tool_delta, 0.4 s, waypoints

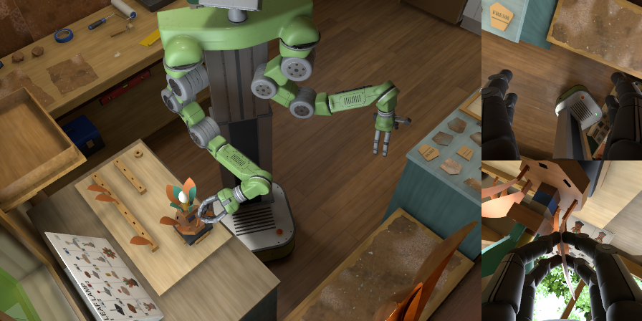R -223 1357 775, -86 45 -25, 48 51 -72, 0, tips 18 -6 146, 18 7 145, -18 6 146, -18 -6 146. L 504 1331 1083, 20 98 -5, -48 5 -88, 126, tips 18 74 147, 18 -74 147, -18 -74 147, -18 74 147. Base. Camera 1540, -5 80 60, 100 6 0

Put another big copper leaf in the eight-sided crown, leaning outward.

R492504515491520491500t500521488i500472483m500470482r500530481 L500500500 B500500500
